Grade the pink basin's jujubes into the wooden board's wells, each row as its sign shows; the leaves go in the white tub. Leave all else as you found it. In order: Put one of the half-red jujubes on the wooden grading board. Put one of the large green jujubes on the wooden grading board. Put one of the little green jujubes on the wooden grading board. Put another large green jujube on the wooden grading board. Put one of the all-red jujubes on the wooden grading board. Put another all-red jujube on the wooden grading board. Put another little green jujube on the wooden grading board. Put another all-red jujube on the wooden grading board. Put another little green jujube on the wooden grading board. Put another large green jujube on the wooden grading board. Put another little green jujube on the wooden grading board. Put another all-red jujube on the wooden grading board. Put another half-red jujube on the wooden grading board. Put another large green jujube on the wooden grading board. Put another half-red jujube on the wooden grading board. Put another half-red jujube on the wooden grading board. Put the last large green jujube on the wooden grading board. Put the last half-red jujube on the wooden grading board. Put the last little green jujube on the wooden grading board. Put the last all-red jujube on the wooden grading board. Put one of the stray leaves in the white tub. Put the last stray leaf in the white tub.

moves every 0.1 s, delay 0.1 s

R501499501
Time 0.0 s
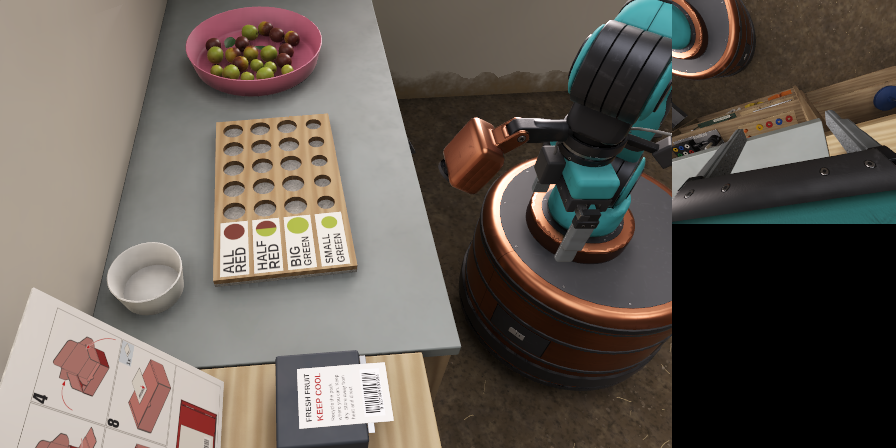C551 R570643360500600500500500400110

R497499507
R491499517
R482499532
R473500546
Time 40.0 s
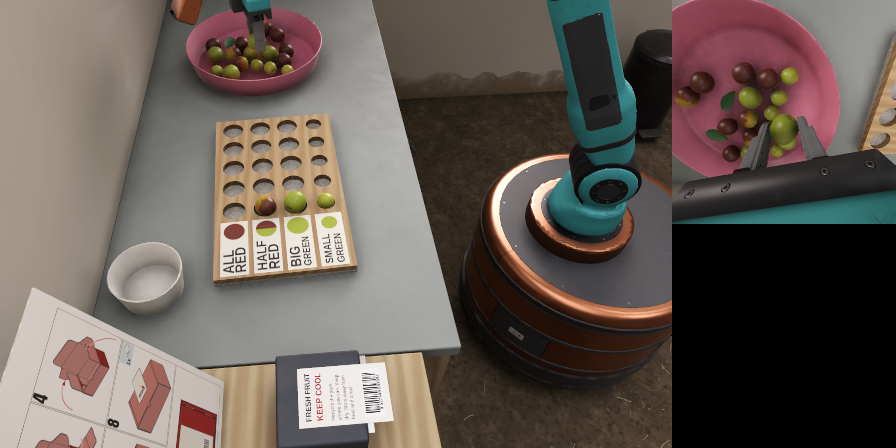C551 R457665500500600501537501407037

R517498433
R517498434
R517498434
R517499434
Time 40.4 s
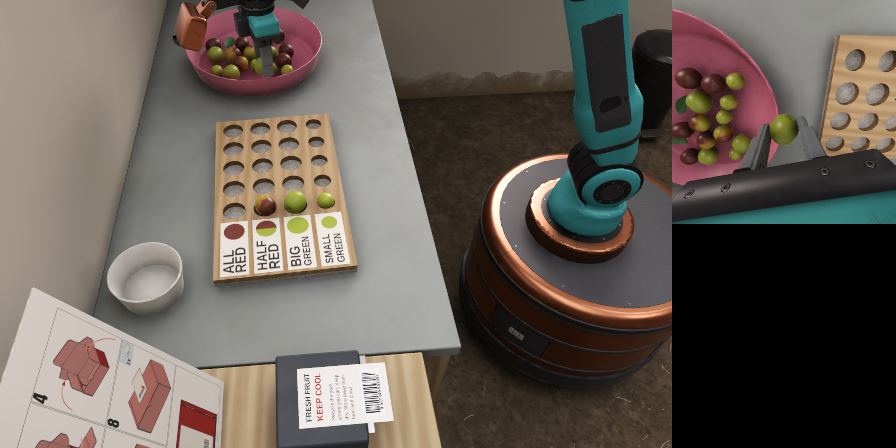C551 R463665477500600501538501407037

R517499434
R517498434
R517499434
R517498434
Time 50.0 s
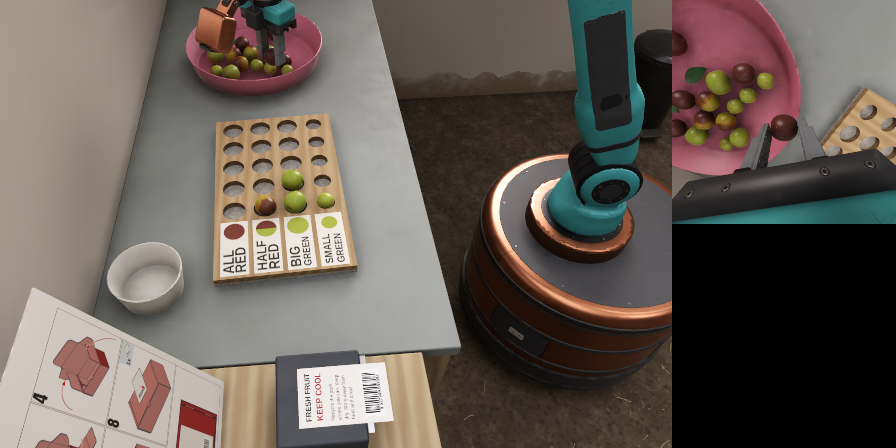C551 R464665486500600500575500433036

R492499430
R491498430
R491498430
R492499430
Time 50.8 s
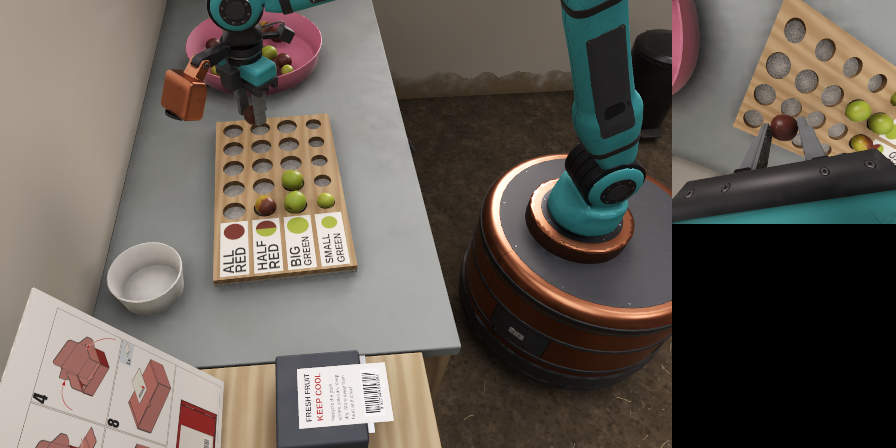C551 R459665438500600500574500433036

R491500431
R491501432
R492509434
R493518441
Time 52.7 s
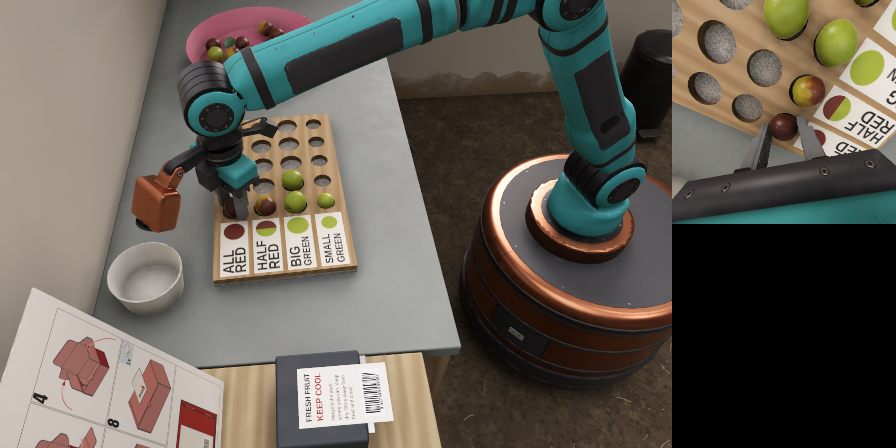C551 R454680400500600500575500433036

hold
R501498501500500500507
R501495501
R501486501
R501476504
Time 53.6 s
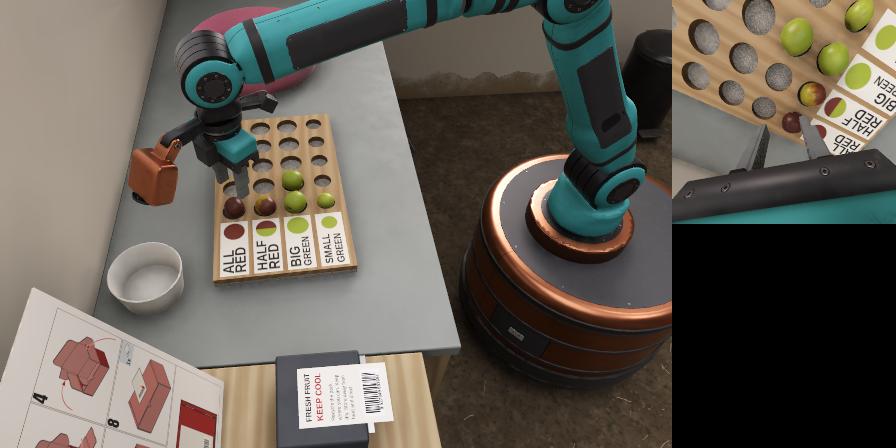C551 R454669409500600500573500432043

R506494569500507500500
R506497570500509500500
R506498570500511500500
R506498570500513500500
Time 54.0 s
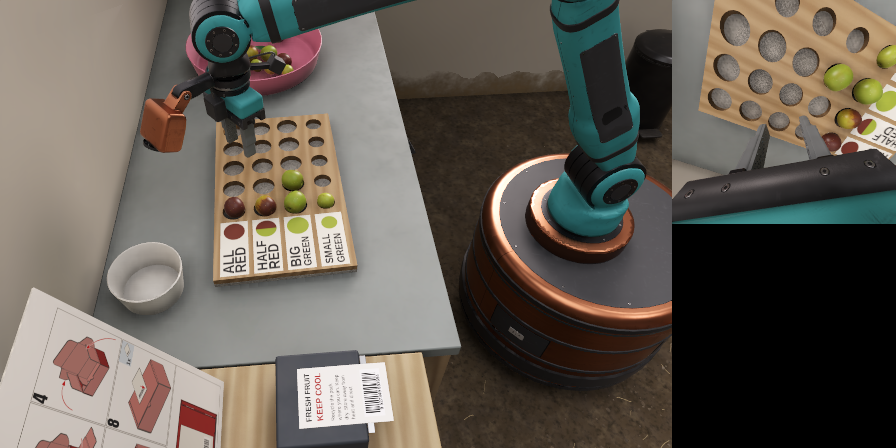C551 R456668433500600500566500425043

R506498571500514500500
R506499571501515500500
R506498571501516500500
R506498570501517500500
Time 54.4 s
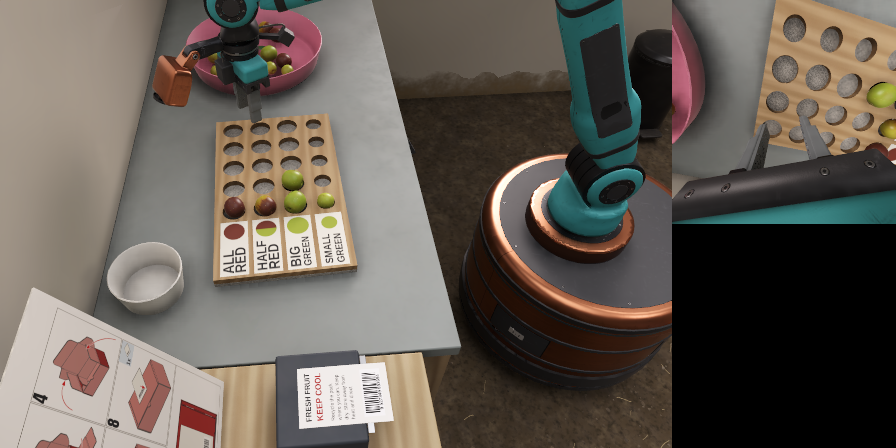C551 R457668457500600500552500415043

R506499570500517500500
R506499570500517500500
R506499570501517500500
R506498570501517500500
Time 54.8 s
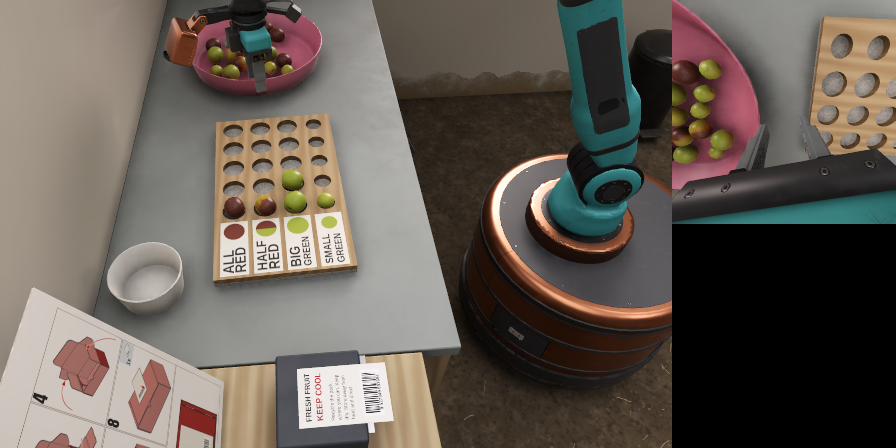C551 R459668481500600499533499406043

R507498569501516500500
R507498569501515500500
R506499569501514500500
R506499569501513500500
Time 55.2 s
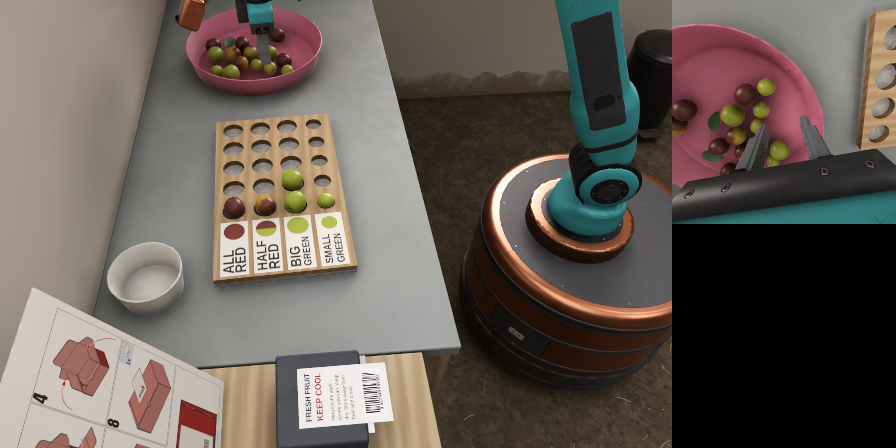C551 R461668505500600500515499401043

R506500569501511500500
R506499569500509500500
R506500566500507500500
R506502560501505500500
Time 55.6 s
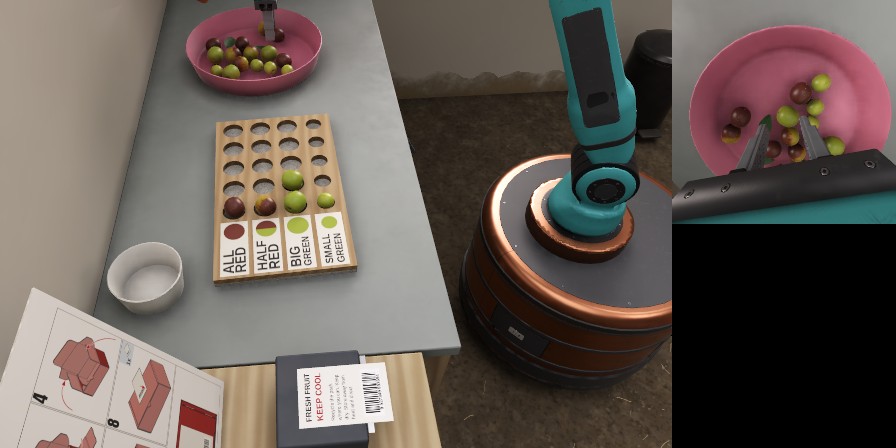C551 R462668529500600499503499400043

R505506546501503500500
R503507531
R502505515
hold
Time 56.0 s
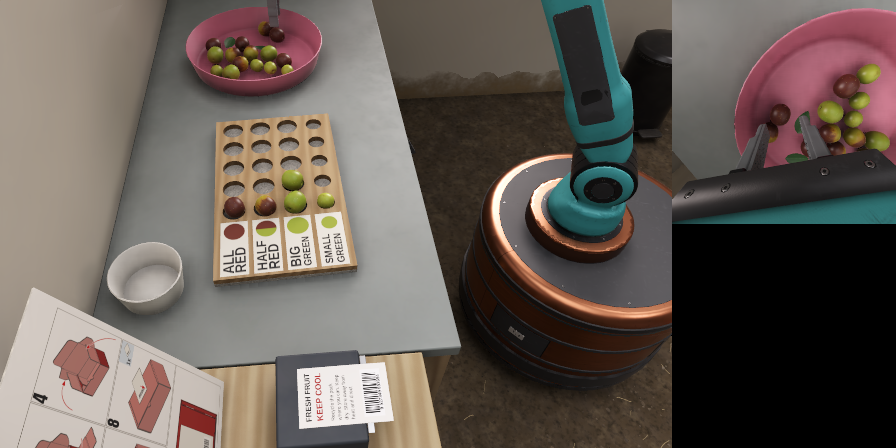C551 R463671542500600499500499400043

R501499500
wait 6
R501499497
hold
hold
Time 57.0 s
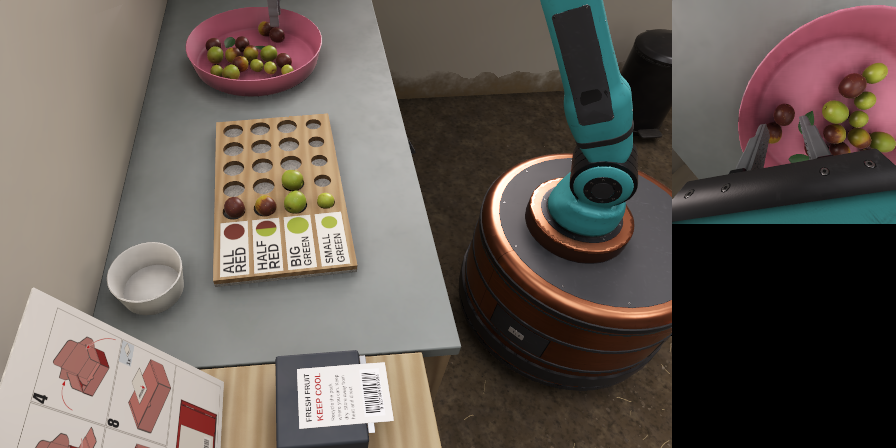C551 R463671542500600500500500400043

hold
R501498499
hold
R501499499
R501506500
R501514501
R501521501
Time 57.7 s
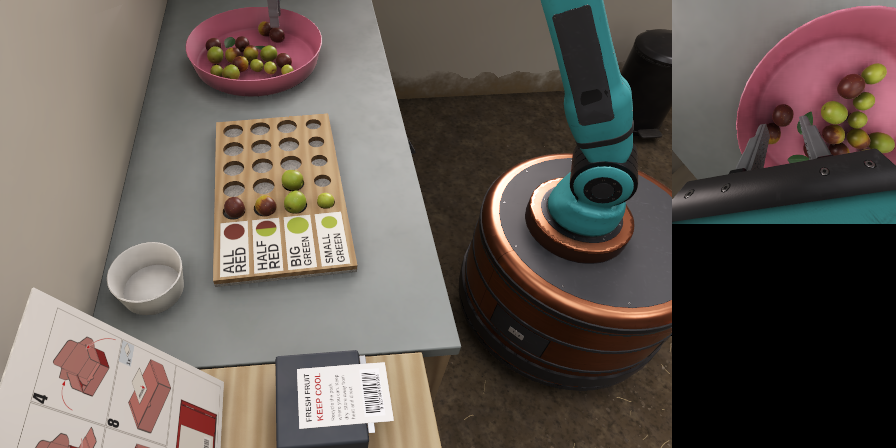C551 R463672542500600500501500400043

R501524500
R501521499
R501516499
R501508499
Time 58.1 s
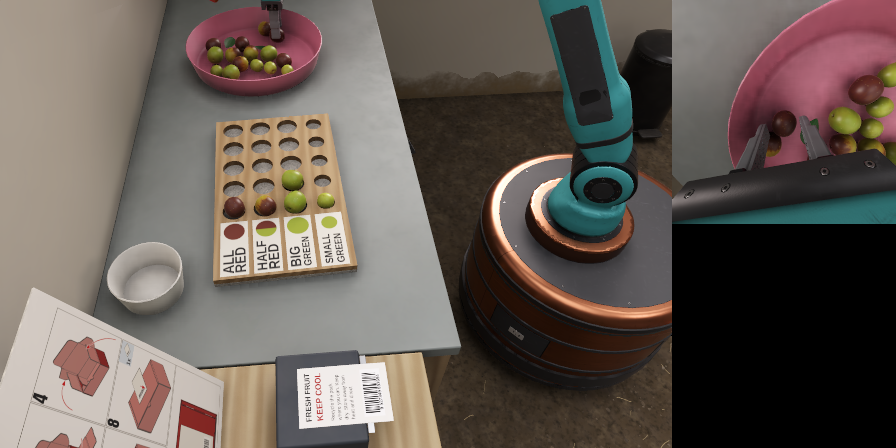C551 R463680542500600500500500400043

hold
hold
hold
R501499499500501500497
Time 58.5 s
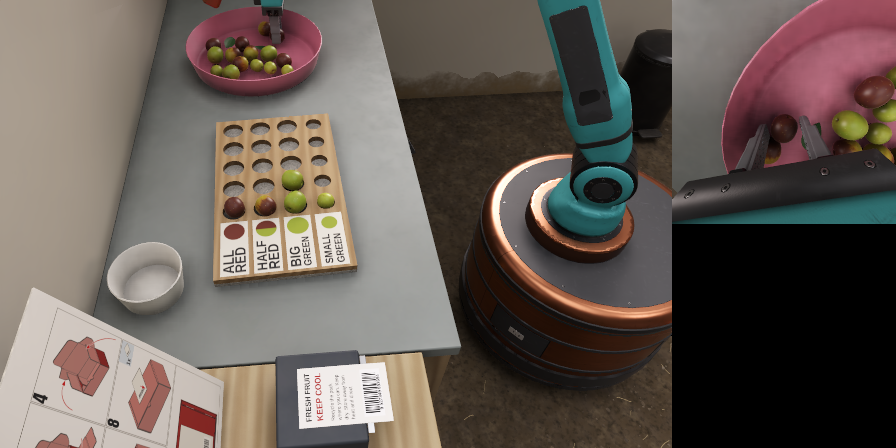C551 R463682542500600500500500400043

hold
R501498499500500500497
hold
R500498499500500500497
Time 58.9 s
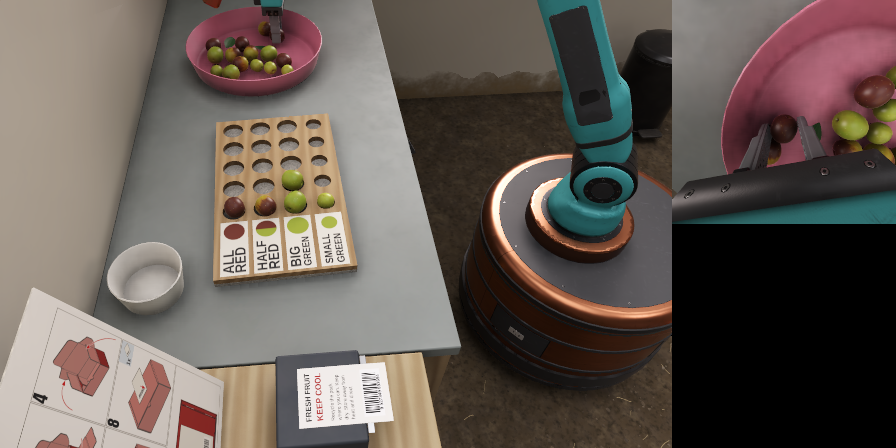C551 R463682542500600500500500400037

hold
R500499499500500500497
hold
R501498499500500501497
hold
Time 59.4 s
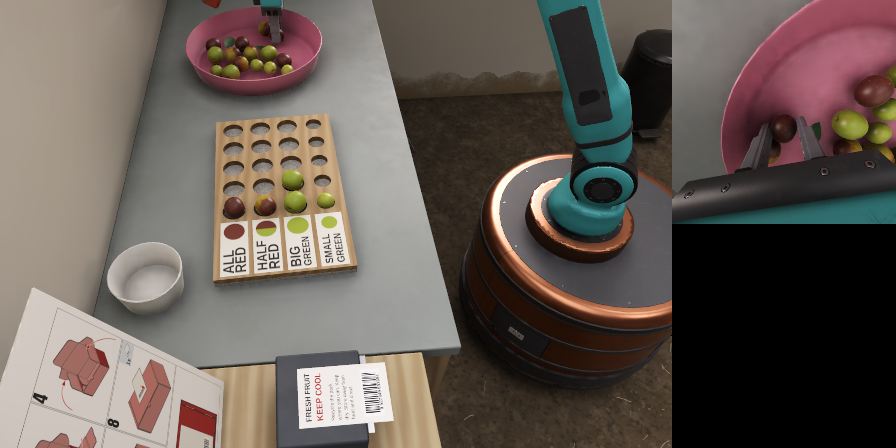C551 R463682542500600500500500400034

hold
hold
R501487500
R501475497
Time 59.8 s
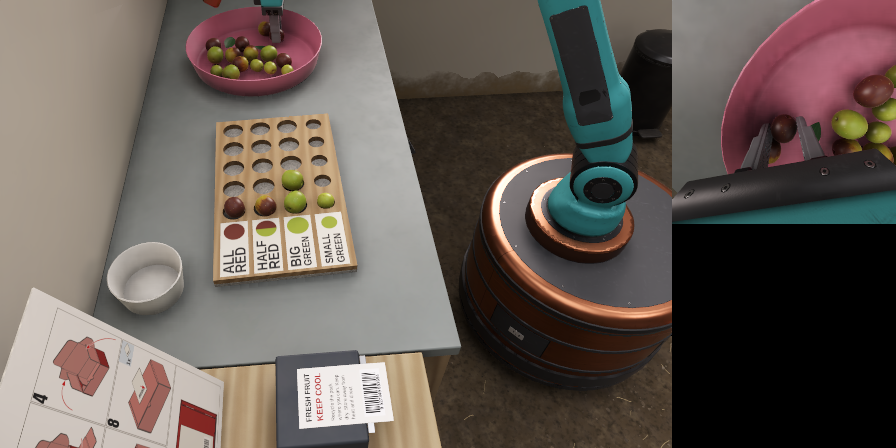C551 R463682542500600499500499400034

R500460487
R499454473
R496460455501500500500
R495473441
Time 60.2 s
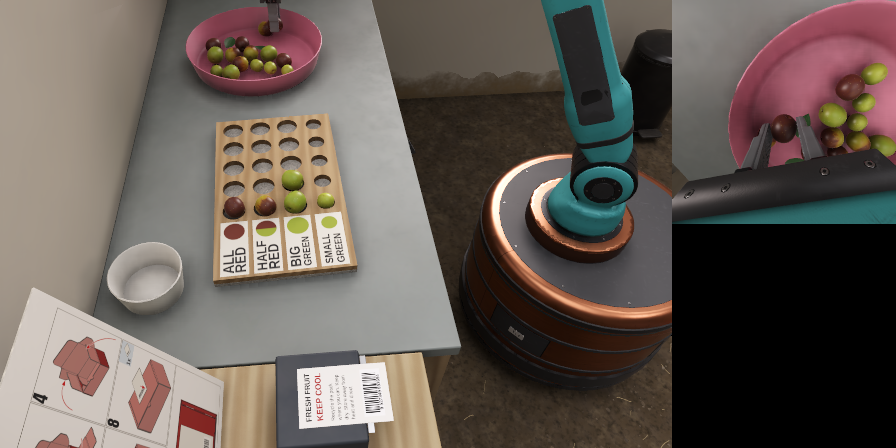C551 R462669537500600500500500400034

R494487432
R494495428
R495497428
R495498428
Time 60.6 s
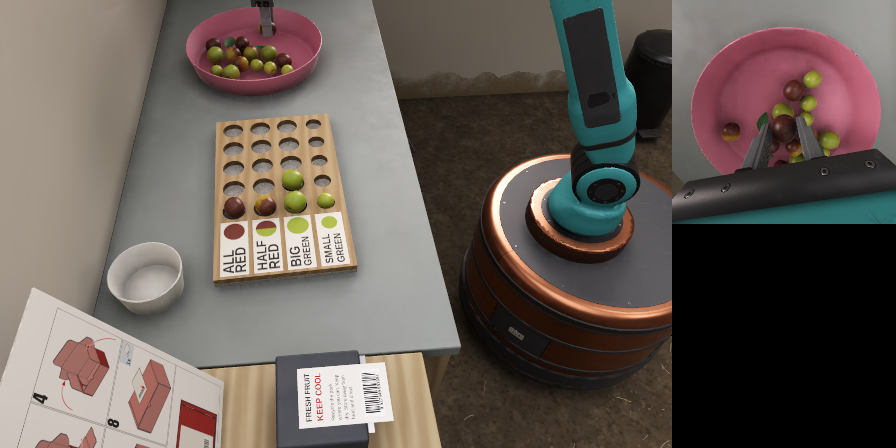C551 R460665514500600501500501400034

R495499428
R494499428
R494499428
R494499428
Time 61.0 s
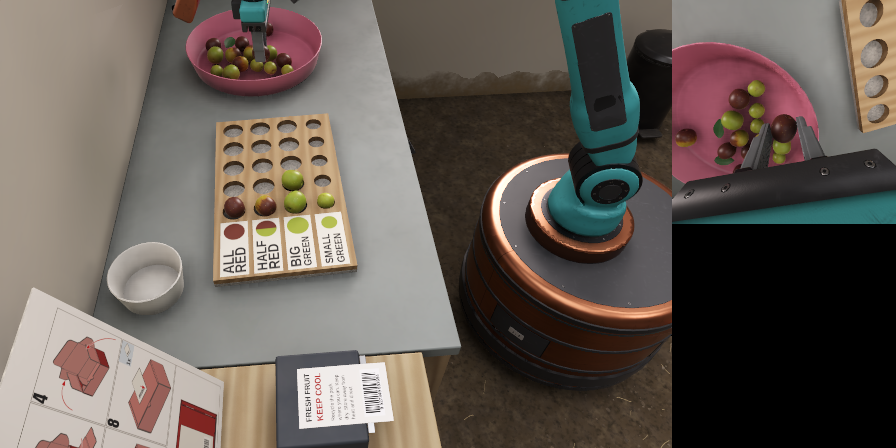C551 R458665490500600501500501400034

R494499428
R494498428
R494498429
R494499429
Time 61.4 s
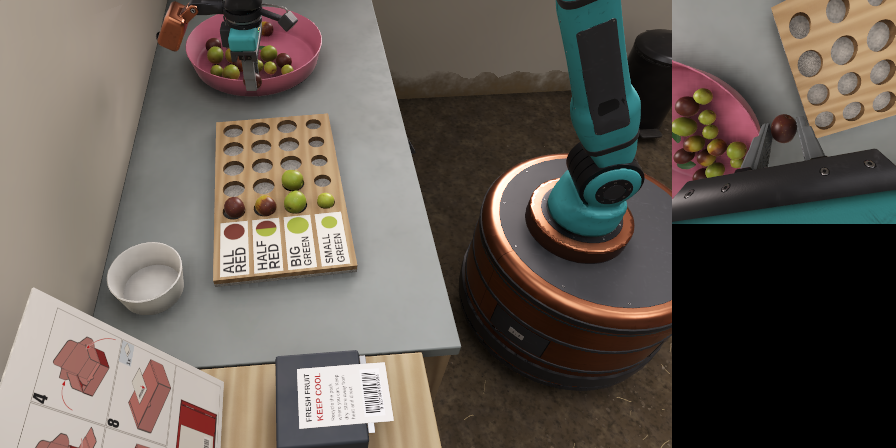C551 R456665465500600501500501400034

R494499429
R494499428
R494499429
R495501429
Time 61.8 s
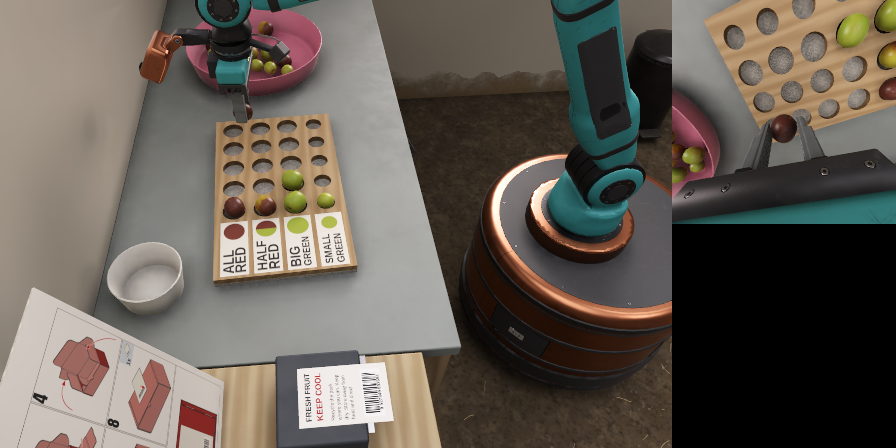C551 R454665440500600501500501400034

R494508432
R495517437
R497529455
R499535474
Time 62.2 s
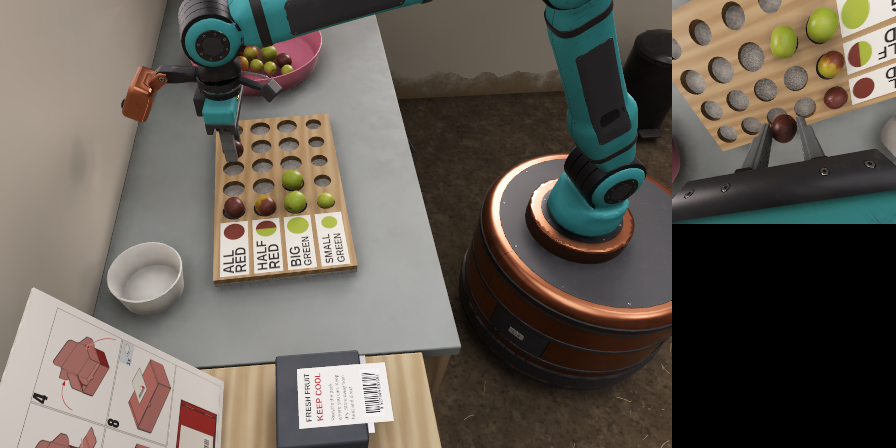C551 R452669417500600501500501400034

R500532490
R501523498
R501513500
hold
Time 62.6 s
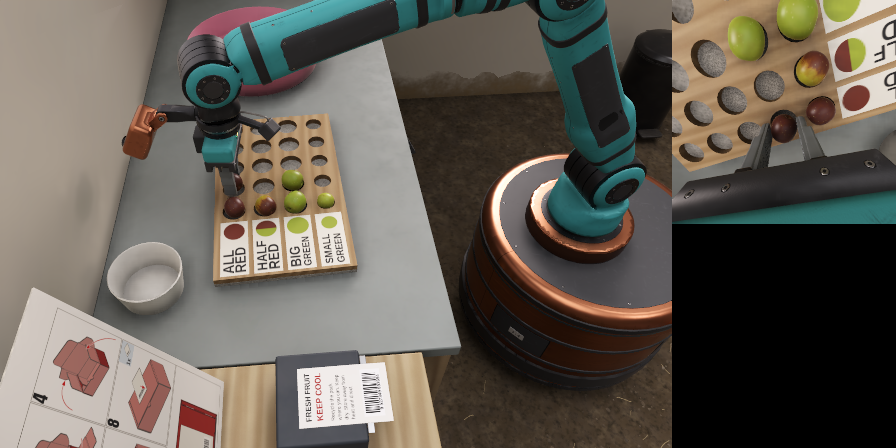C551 R452680413500600501500501400034

R501500501500500500500
hold
hold
R501498501500500500507
R501495501
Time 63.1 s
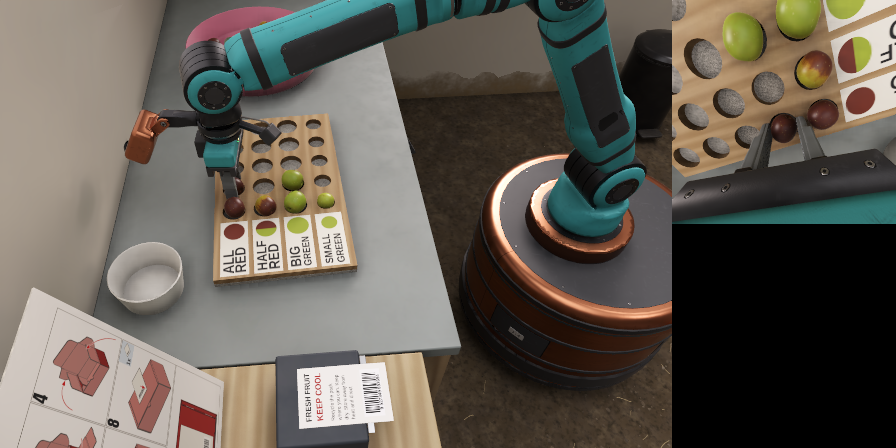C551 R452680413500600501500501400041

R500486501
R501475503
R504468517500501500500
R509467535500503500500
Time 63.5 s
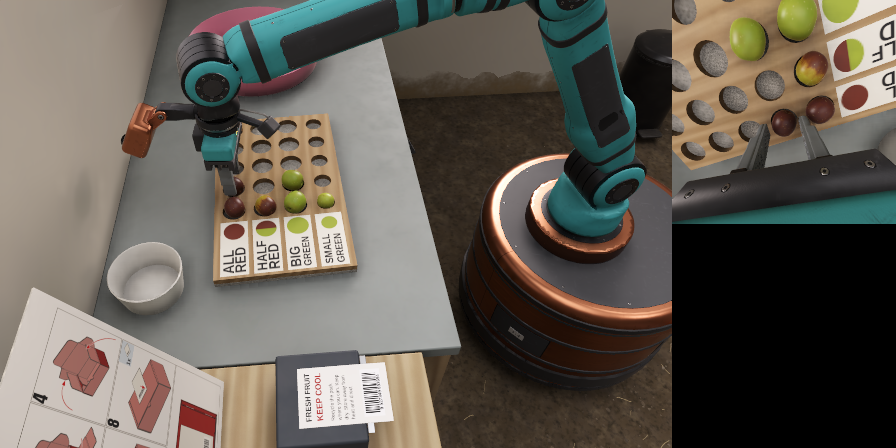C551 R452674414500600501500501400041

R512475553500506500500
R515485563500510500500
R516493567500514500500
R516497569500517500500
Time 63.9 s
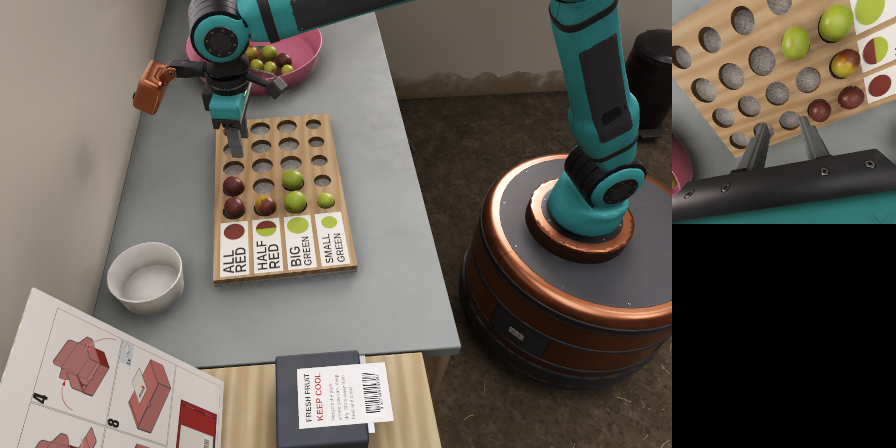C551 R456668433500600500489500401041

R516498570500519500500
R516499570500521500500
R516498569500522500500
R516498569501523500500
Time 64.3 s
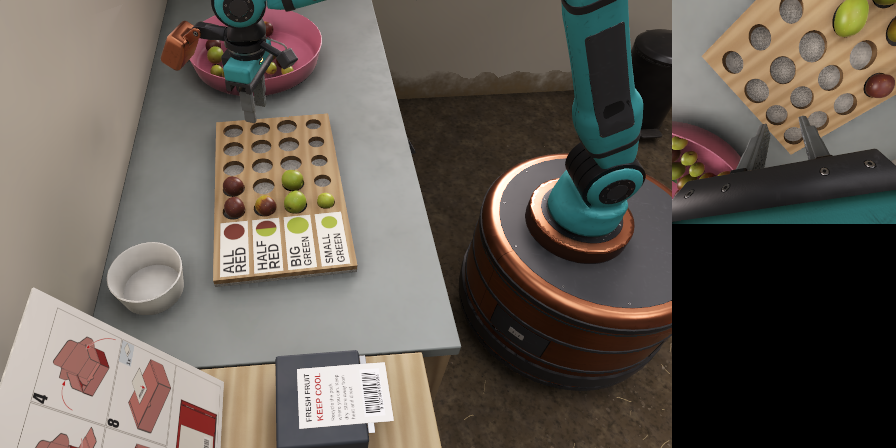C551 R461668457500600500466500406041

R517498569501523500500
R516499569501522500500
R516499568501520500500
R516499568501517500500
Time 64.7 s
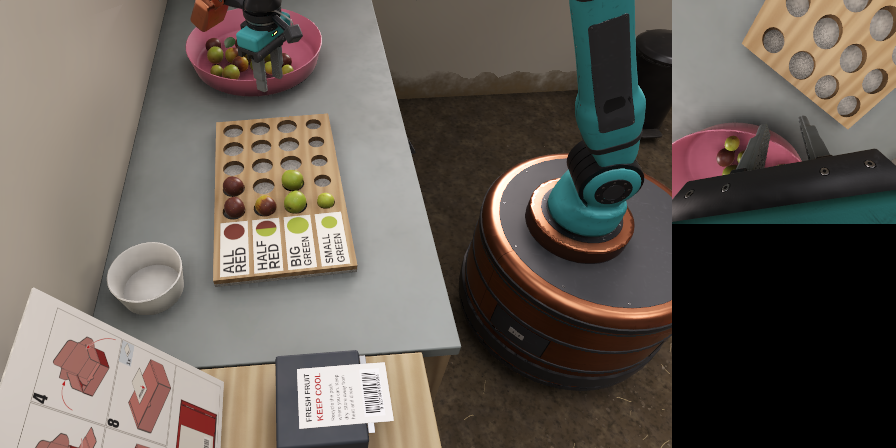C551 R466668481500600500442500418041

R515501565501514500500
R514503560500511500500
R511506546
R508507531501503500500
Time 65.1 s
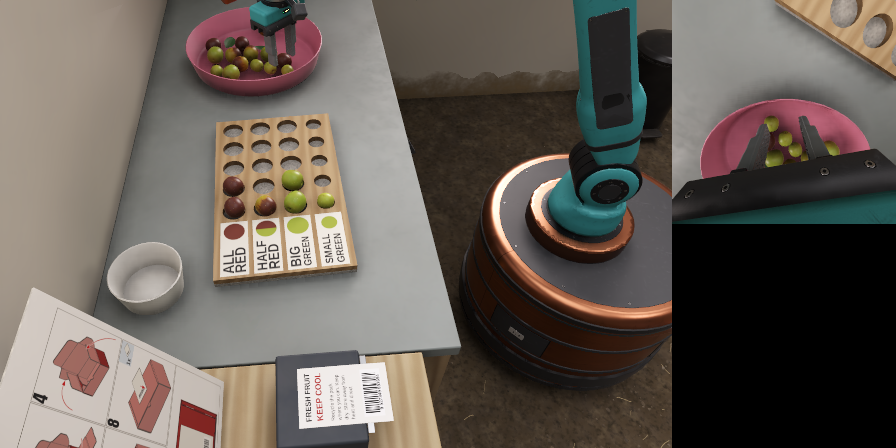C551 R471669502500600499431500428041

R505505515
R502502506
hold
hold
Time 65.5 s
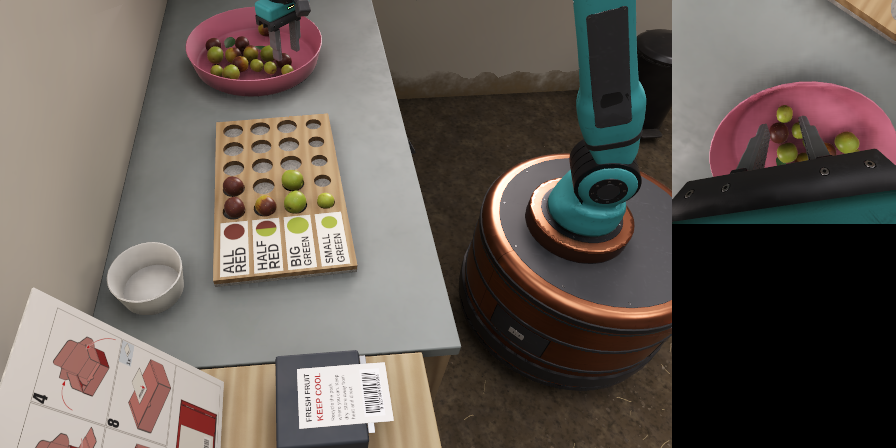C551 R471671506500600500431500428041

R501499499
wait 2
R501507499500500500497
R501516499
R501524499500500500497
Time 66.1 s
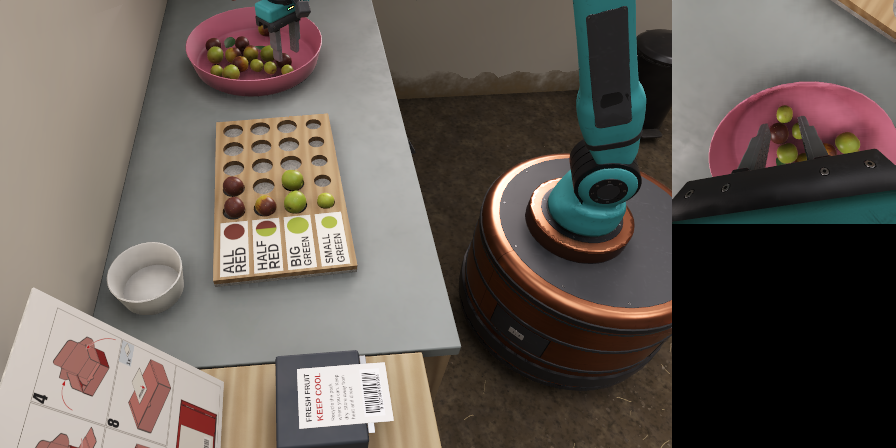C551 R471673506500600500431501428038

R501526499
R501521499
R501516499
hold
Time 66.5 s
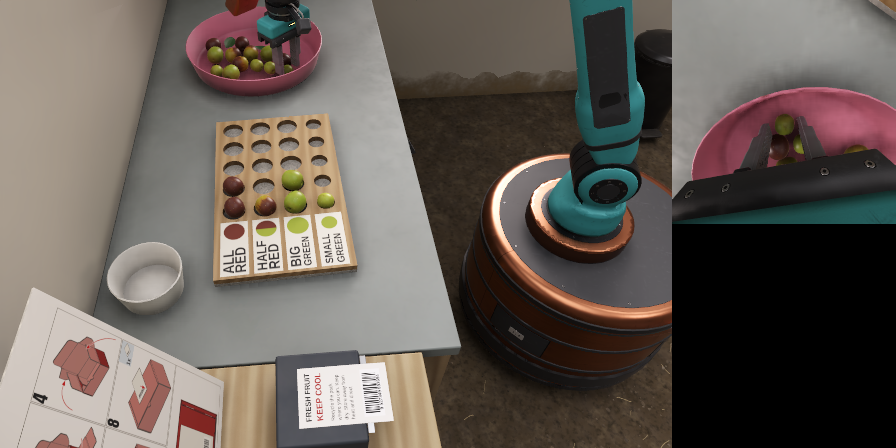C551 R471681506501600500431501428036

R501503500
hold
hold
hold
hold
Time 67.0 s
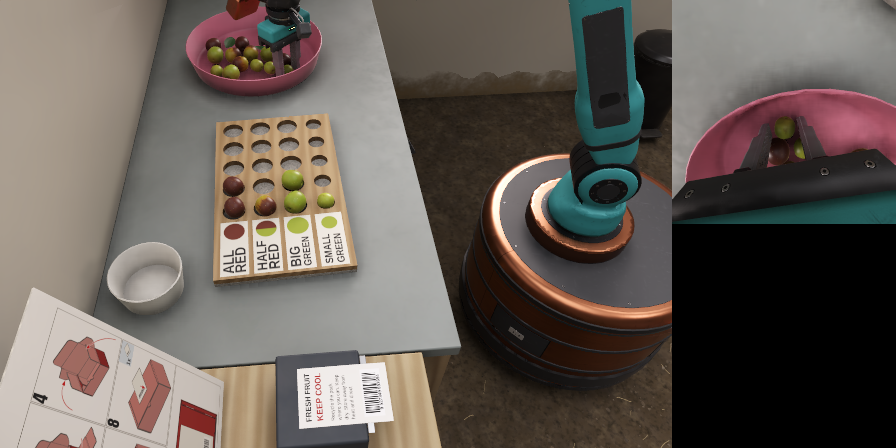C551 R471682506500600500431501428036

hold
R501498499500500500497
hold
R501498499500500500497
hold
R501499500500500500497
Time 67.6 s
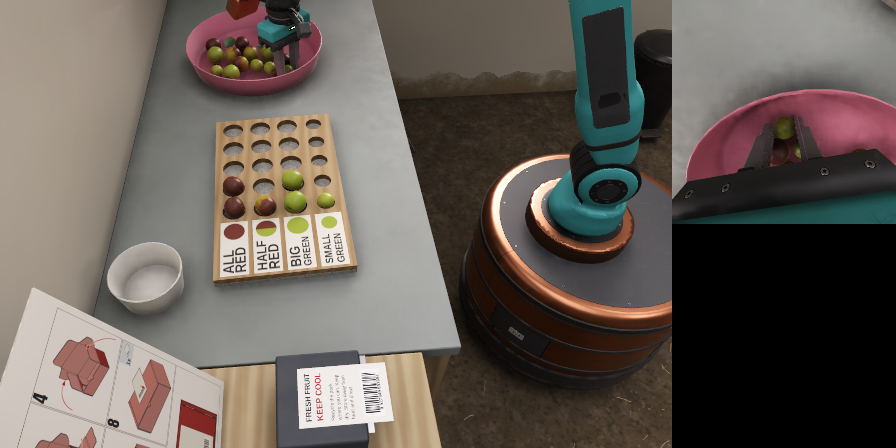C551 R472682506501600500431501428030

hold
R500499500500500500497
hold
R501499499500500500497
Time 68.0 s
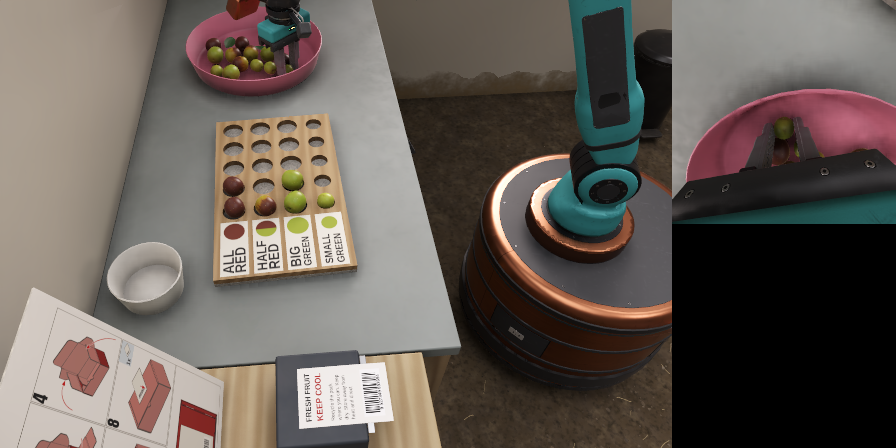C551 R471682506501600500431501428027

hold
R501498499500500500497
hold
hold
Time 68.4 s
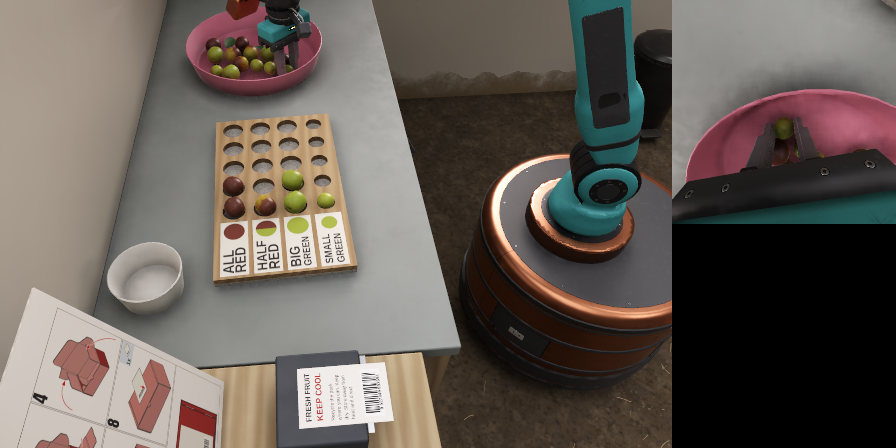C551 R471682506501600500431501428026

hold
R501488500
R501476498
R503460489
R506453476
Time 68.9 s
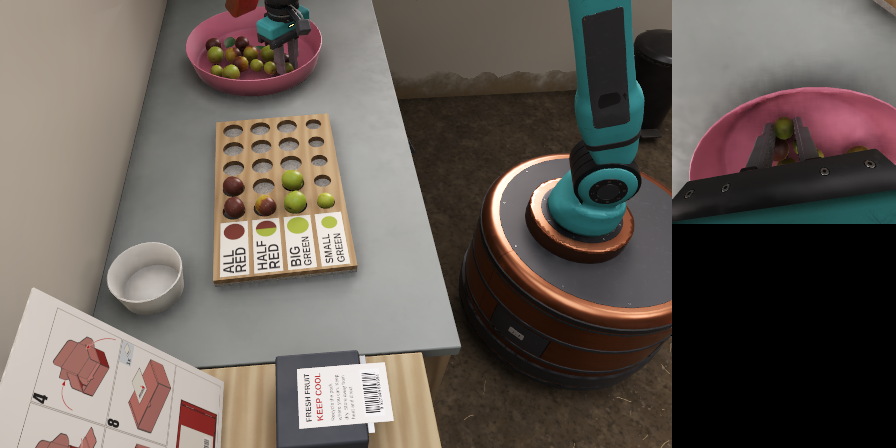C551 R471678505501600500431501428026

R510460458
R513472444
R516486434
R516494431
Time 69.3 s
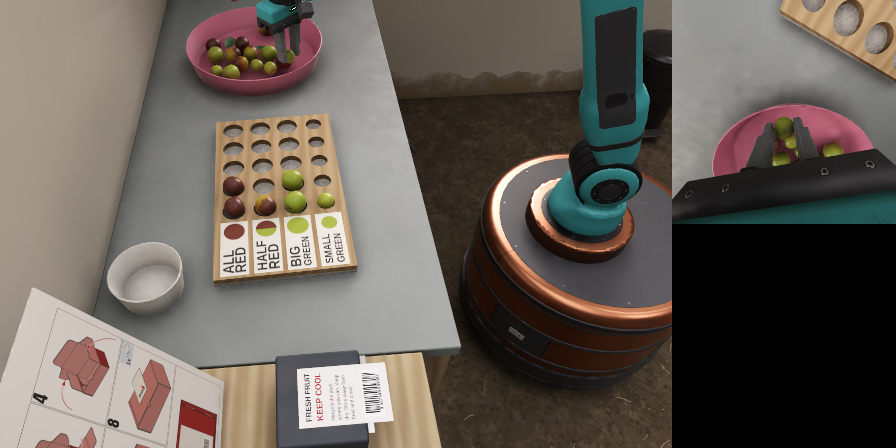C551 R475666491501600500431501428026

R517497431
R516499431
R516499431499500501500
R516499431
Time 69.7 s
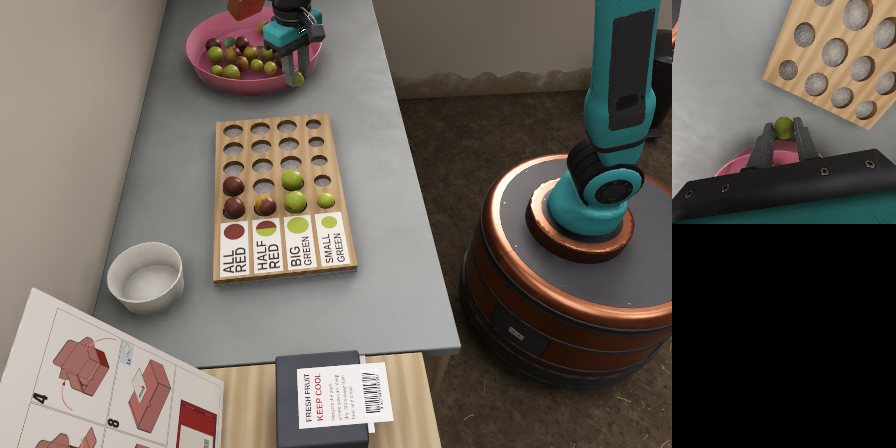C551 R480665468501600501431501428026

R517499431
R517499431
R517500431
R516502432
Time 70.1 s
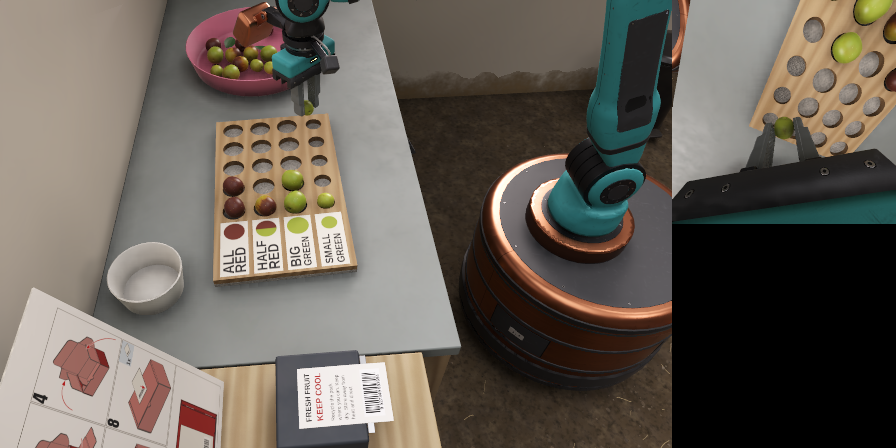C551 R486665444500600500430500428026

R515509435
R514518441
R511529457
R507535475
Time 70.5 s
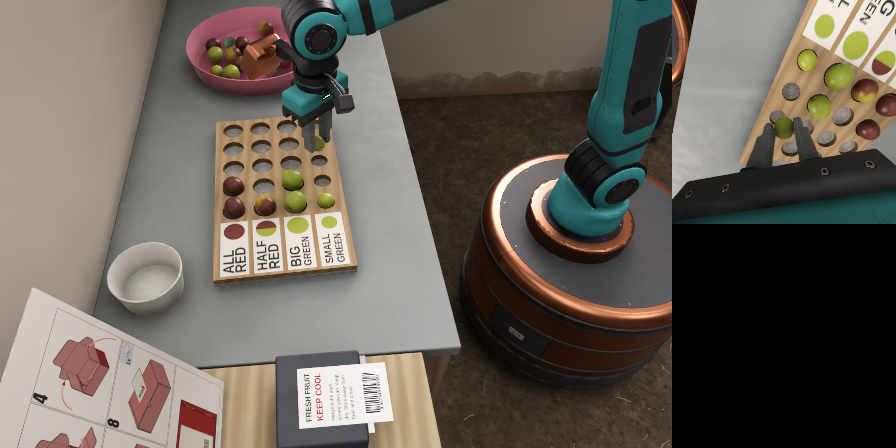C551 R491669422500600501431500428026

R503532491
R501523498
R501512500
hold
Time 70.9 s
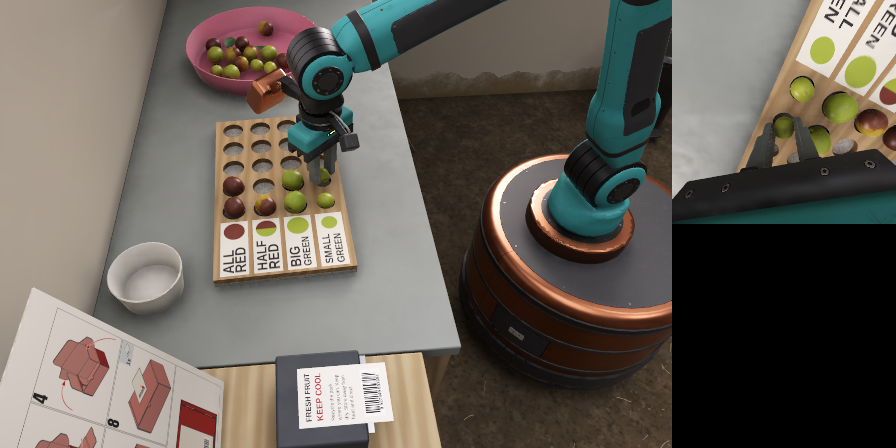C551 R492680418500600500431500428026

hold
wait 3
R501499502
R500499503
hold
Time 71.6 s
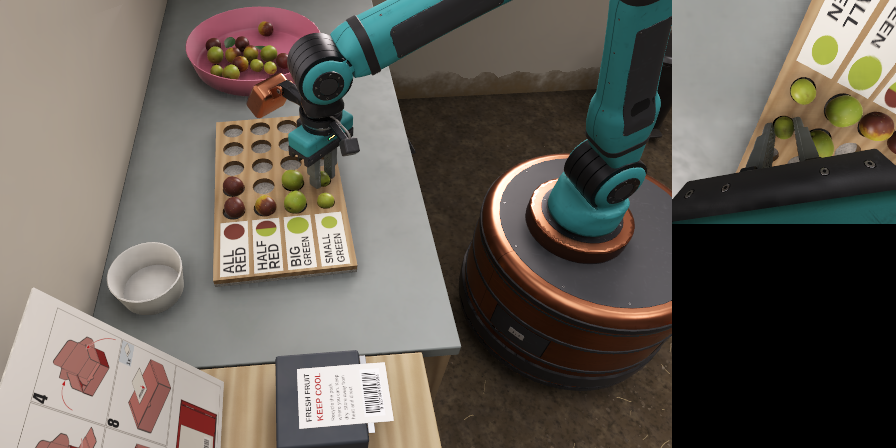C551 R492680418500600500431500428026

hold
hold
R501498501500500500516
R501495501
